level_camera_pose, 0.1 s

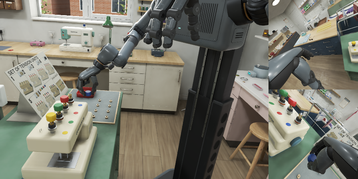R -203 424 910, 0 100 0, -96 0 -29, 21, tips 16 25 123, 25 63 124, 6 62 124, -14 43 56. L 83 55 393, 0 100 0, 78 0 62, 96, tips 17 13 122, 29 -106 123, 6 -107 125, -18 -107 121. Camera 597, 2 40 92, 100 -6 0
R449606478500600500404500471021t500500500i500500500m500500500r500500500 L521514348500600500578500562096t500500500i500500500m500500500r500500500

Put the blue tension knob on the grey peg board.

R453618483500600500404500471006t502510498i499491498m500498500
